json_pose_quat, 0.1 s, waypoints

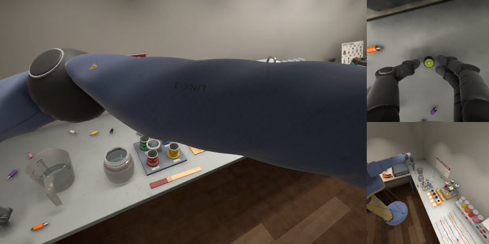R 853 290 28, 1 0 -100, 51 86 0, 38, tips 0 -31 177, 15 30 178, -15 30 178. Base. Camera 280 45 695, 53 -57 -63, -69 -72 7
{"arm": {"position": [0.853, 0.290, 0.028], "rotation": [0.006, 0.266, 0.964, 0.001], "gripper": 0.038, "thumb": [0.000, -0.031, 0.177], "index": [0.015, 0.030, 0.178], "middle": [-0.015, 0.030, 0.178]}, "base": [0.000, 0.000, 0.000]}

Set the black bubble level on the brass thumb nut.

{"arm": {"position": [0.853, 0.290, 0.026], "rotation": [0.004, 0.266, 0.964, 0.002]}, "base": [0.000, 0.000, -0.001]}
